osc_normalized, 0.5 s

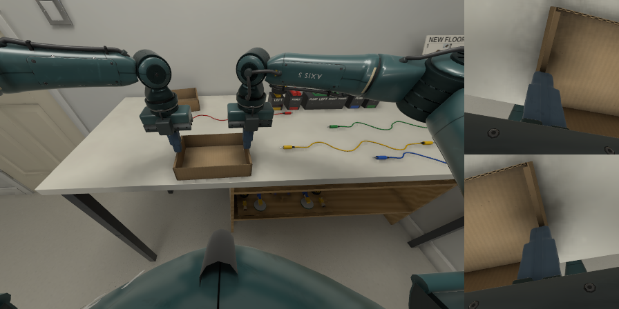R 475 -69 916, 1 0 -100, 1 -100 0, 0. L 470 133 916, 2 -1 -100, 1 -100 1, 0. Base. Camera 108 -5 1225, 72 -4 -69, -6 -100 0

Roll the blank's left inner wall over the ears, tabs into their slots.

[0.007, 0.004, 0.525, 0.000, -0.002, 0.013, 0.15, -0.003, -0.004, 0.519, -0.003, 0.007, 0.001, 0.04, 0.000, 0.000, 0.000]
